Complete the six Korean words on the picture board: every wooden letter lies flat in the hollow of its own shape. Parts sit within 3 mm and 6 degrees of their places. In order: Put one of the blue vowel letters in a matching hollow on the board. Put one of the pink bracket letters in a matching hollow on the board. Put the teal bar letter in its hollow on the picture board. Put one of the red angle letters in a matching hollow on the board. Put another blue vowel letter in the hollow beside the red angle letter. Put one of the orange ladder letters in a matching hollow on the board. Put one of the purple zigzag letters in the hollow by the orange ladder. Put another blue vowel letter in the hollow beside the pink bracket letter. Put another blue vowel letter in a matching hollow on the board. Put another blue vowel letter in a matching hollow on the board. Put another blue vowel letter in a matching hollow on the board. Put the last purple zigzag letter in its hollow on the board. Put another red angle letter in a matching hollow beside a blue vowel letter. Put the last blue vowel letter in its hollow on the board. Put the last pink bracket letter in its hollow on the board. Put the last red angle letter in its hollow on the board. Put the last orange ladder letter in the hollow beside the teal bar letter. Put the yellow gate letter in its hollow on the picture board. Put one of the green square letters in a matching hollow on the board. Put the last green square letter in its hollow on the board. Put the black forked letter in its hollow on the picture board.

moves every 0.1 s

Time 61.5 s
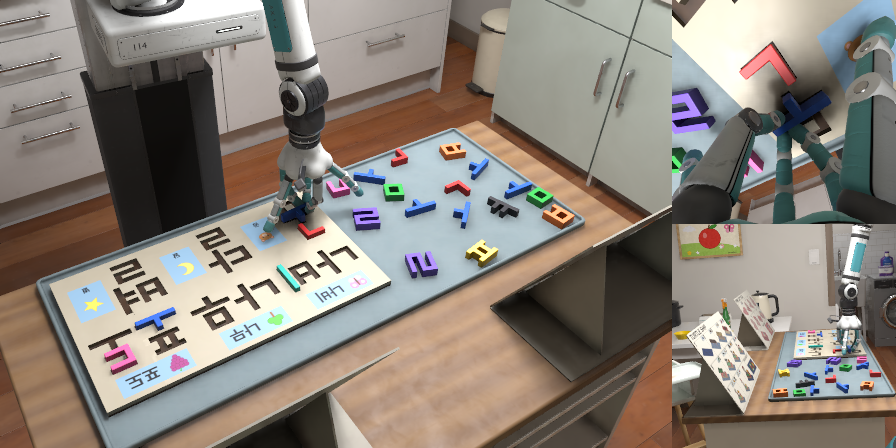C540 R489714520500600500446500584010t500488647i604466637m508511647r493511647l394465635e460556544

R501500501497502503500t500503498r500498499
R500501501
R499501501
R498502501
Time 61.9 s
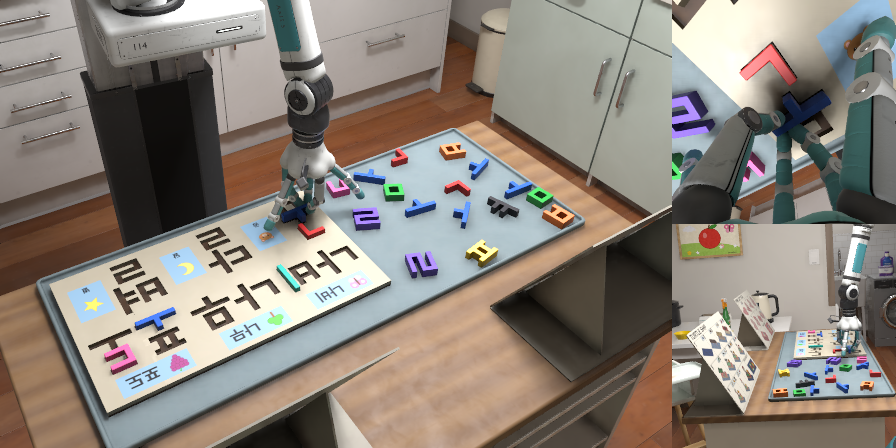C540 R489715520497600497448501585010t500488647i604466637m507511647r492511647l394465635e462557545

R499503501
R499503500499500500500
R499502500
R499501500
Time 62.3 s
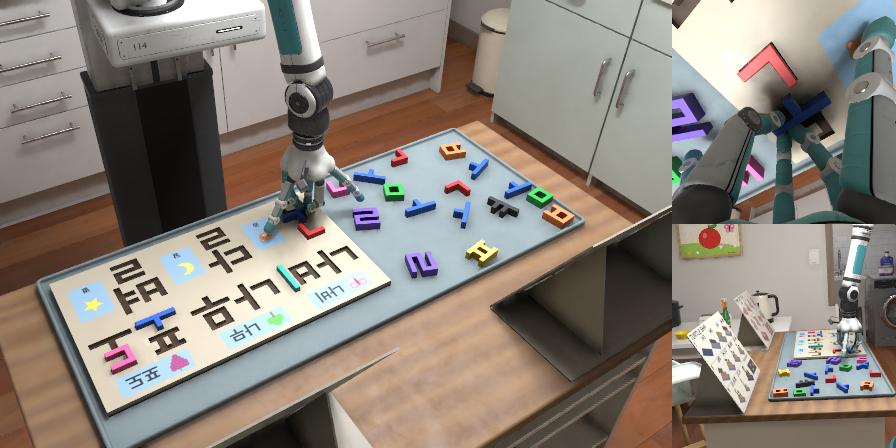C540 R489716520497600496448502585010t500488647i604466637m507511647r492511647l394465635e463558545

R499500500
hold
hold
R499500500t500502499i502499498m500499500r500499500
R499501500t500501500i501500500m500500501r500500501
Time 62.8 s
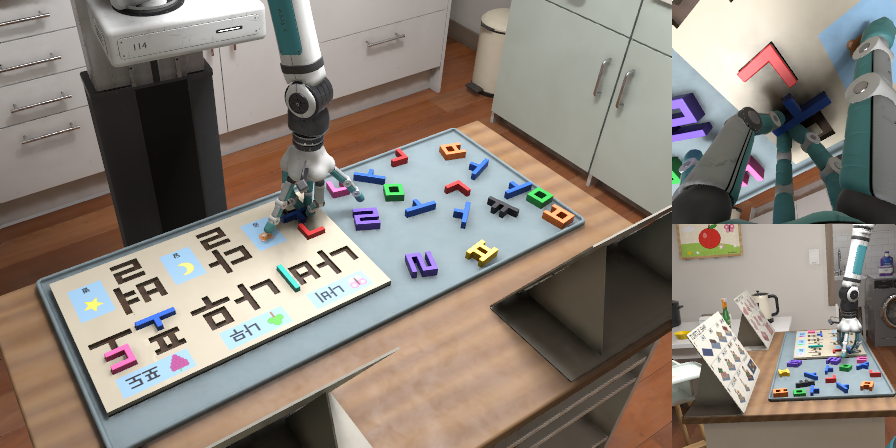C540 R489717520497600496448502585010t500488647i604466637m507511647r492511646l394465635e463558545

Rt500499500m500501500r500501500
Rm501501500r499501500
Rt500499500i500499500m501502500r499502500
R499500500t500498500i498500501m502502500r498502500
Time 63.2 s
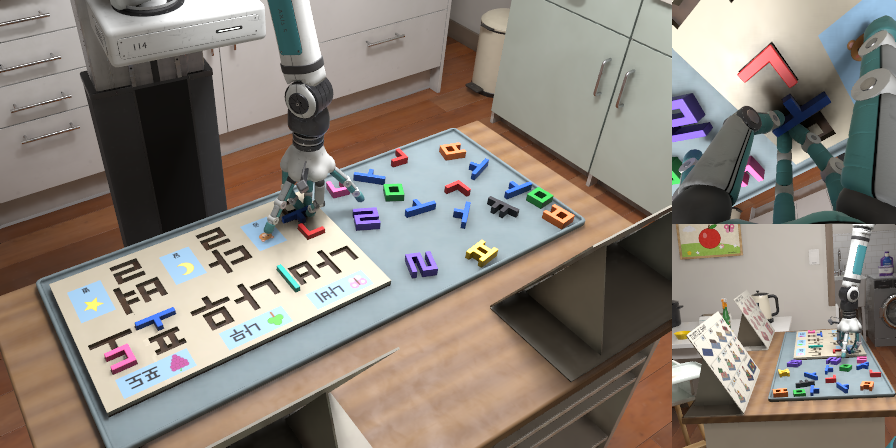C540 R489717520497600496448502585011t500487647i605466636m508512647r492512646l394465635e463558545

R499497501t500493500i500500501m504505500r496505500
R499492501t500488500i505499496m507508500r493509501l497499497
R499486501t500488500i507498494m507509500r493509501l495499496
R502482503t500490500m506509500r493509500l494498496
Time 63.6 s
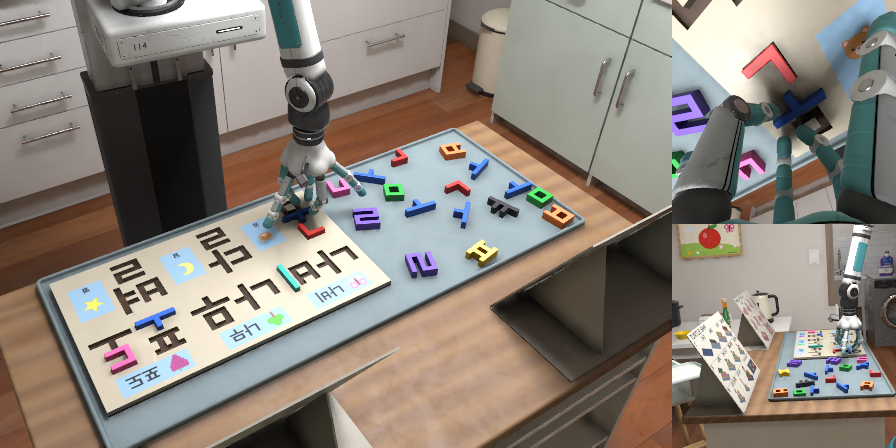C540 R489713521497600496448502585034t500475647i607465634m514520646r486520647l391464632e461556546

R510482509t500491500m506508500r493508500
R521484517501500500500t500490500m506509500r493509500l498500498
R534490526t500491500i504499497m506507500r495507500
R544495533501501499500t500495500l498499498
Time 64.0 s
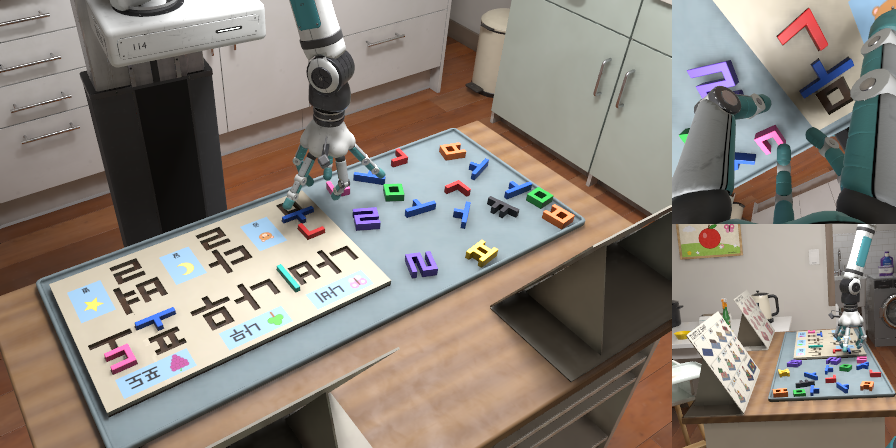C540 R499707527497600497448501585055t500464647i608465634m520528646r479529646l390464632e463553553

R550498538501502499500i504499496
R552499540501503499500i503499497
R554499541501504499500l499500499
R553499541501504499500
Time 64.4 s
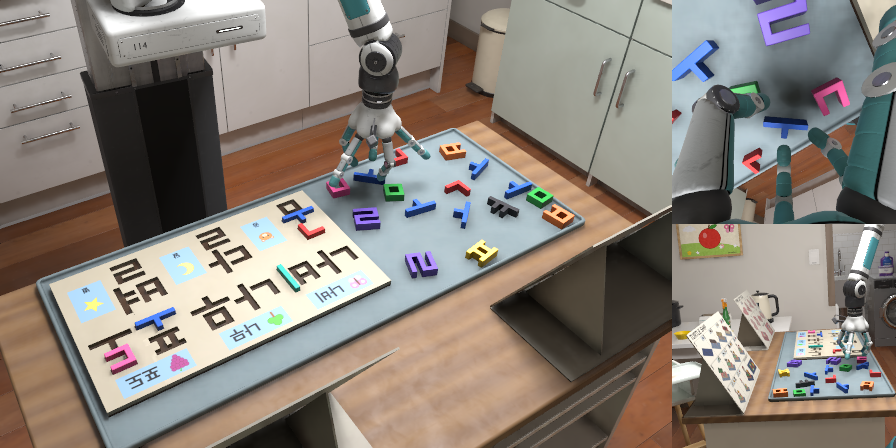C540 R526707546498600498452501588060t500462647i612464630m523530646r478531646l387463629e473558564

R553499540501505499500
R553499540501506499500
R553501540501507498500
R553504540501508498500
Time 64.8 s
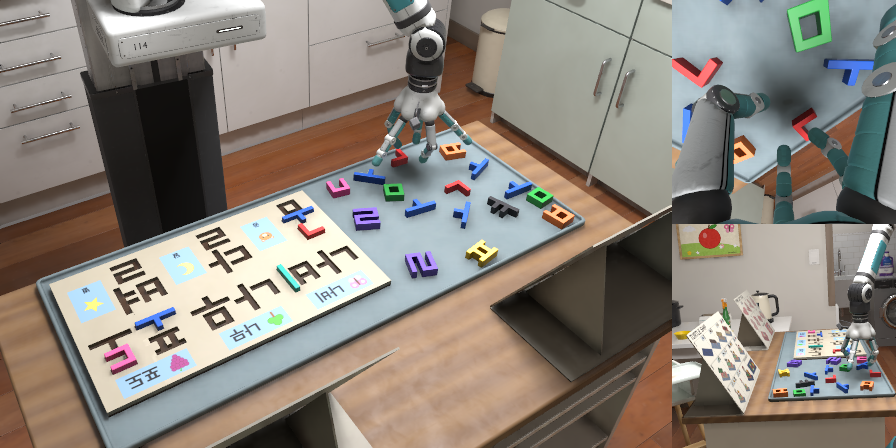C540 R550708564499600499461500592060t500462647i612464630m523530646r478531646l388464630e482567574

R551506539501508499500
R547507536501508499500
R537506528500507498500
R525505519500505499500
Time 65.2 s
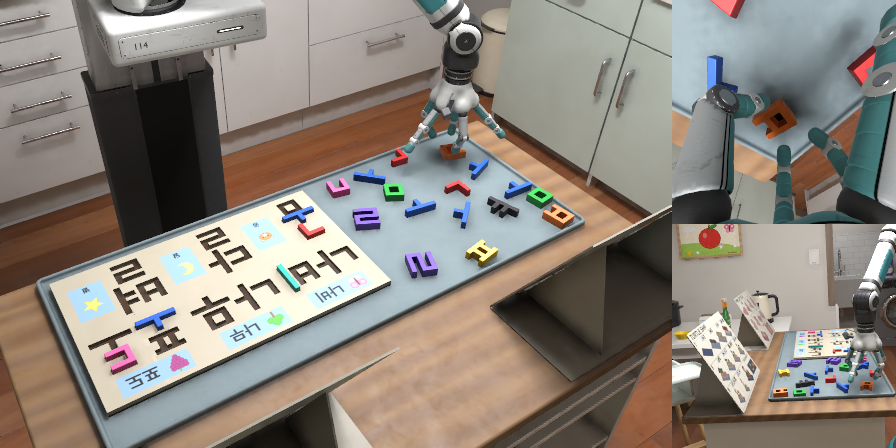C540 R569711577499600499472500596060t500462647i612464630m523530646r478531646l388464630e490582582

R513504510
R504503504501501499500
R500500501
R499499500500500499500
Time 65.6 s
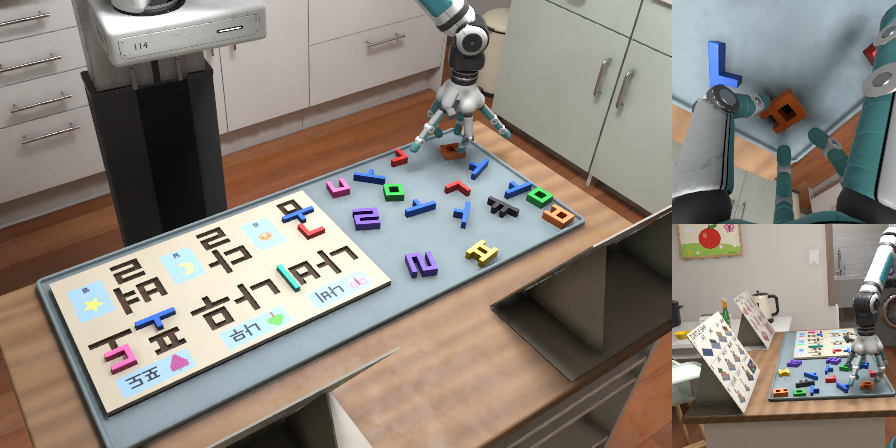C540 R572713579500600500473500596060t500462647i612464630m523530646r478531646l388464630e492586584

hold
hold
R498504501t500502500m499499500r501499500
R498510501t500505500m497497500r503496500
R499513501t500505500
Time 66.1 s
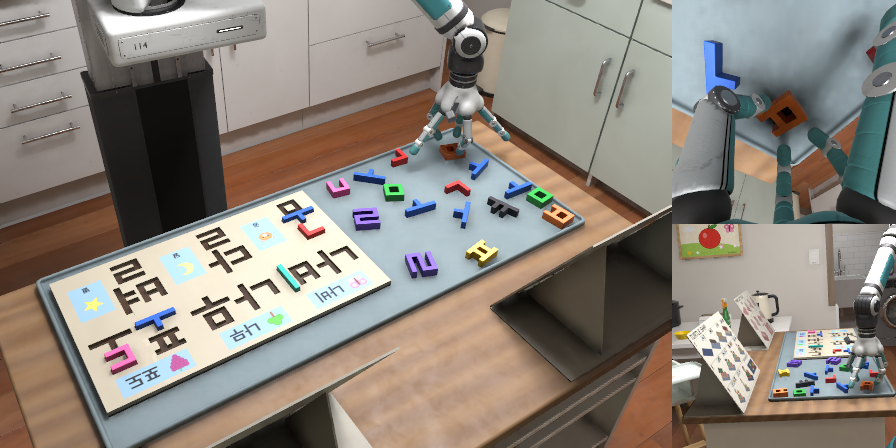C540 R572715579500600500473500596056t500465647i612464630m522529646r479529646l388464630e492588584

R499511500t500505500m497497500r503496500
R499506500t500505500m497496500r503496500
Rt500505500r503496500
Rt500505500m497496500r503496500
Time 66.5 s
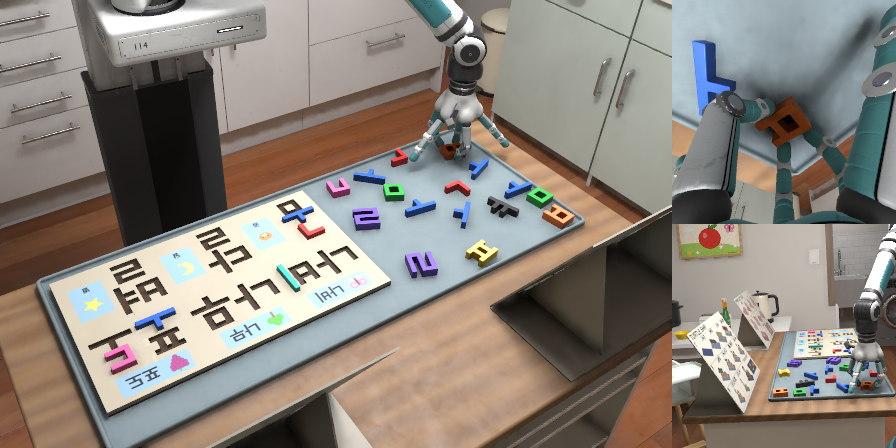C540 R572719579500600500473500596046t500470647i612464630m519526646r482525646l388464630e493590584

Rt500500499m497496500r499500500
Rt500503498m499499499r501498499
Ri497500502m500499499l502501502
R498495501t500504499i496501504l503501503
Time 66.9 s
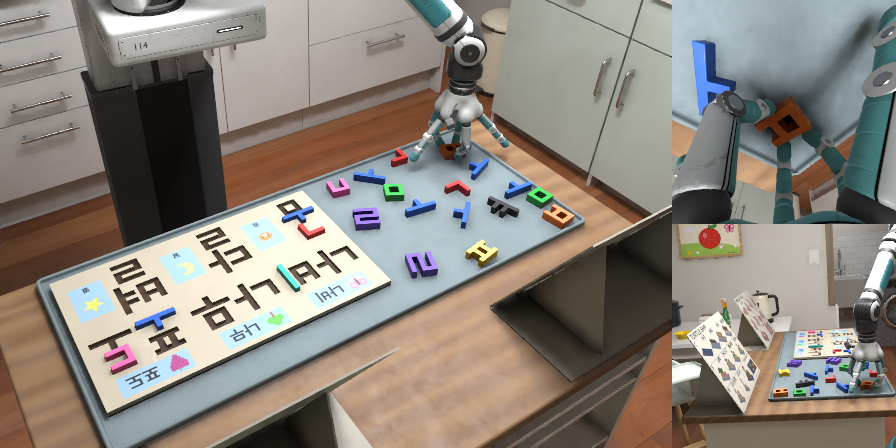C540 R572718579500600500473500596044t500471646i611464631m517525646r482524647l388464630e493590584

R498490500i495501504l503501503
R498483500
R496478498
R490475493500501500500i499501501m500498499
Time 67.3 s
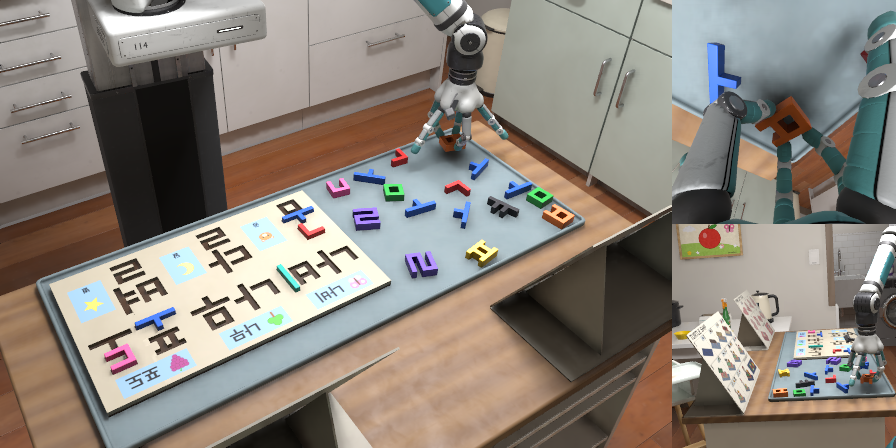C540 R571711579500600500473500596043t500472647i607465634m517525646r483525647l391465633e492585583

R482476486500502500500
R470481477500504500500
R459488470500505500500
R452493464500507500500
